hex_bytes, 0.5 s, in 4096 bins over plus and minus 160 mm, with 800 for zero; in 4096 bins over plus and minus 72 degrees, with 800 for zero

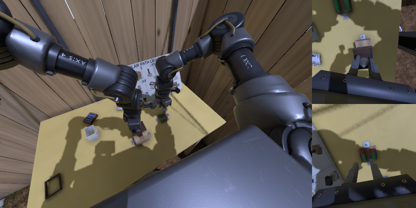R 39 535 406, 0 100 0, 49 0 -87, 34. L -91 472 244, 0 100 0, 13 0 -99, 25. Base. Camera 622, 0 77 64, 100 0 0

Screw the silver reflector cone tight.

800800800800800800B198088008038087F7E62FED800800800
